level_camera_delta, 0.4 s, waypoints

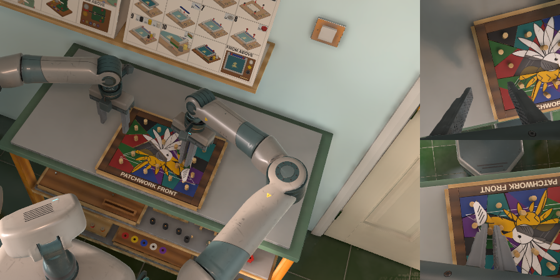R 56 1361 814, -11 98 -16, -82 0 57, 11. L -177 1331 921, 0 100 0, 90 0 -43, 70. Base. Camera 1451, 8 83 55, 100 -10 0

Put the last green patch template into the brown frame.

R400509550500408501489 L427476551500481500500 B500500500
